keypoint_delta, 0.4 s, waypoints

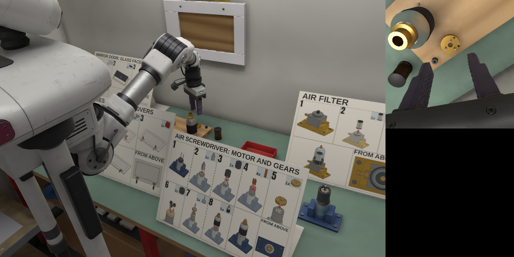R -46 711 1238, 0 100 -1, -50 1 86, 46. Base. Camera 1638, -5 55 84, 100 9 0

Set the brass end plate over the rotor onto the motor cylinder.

R498574501 B500500500
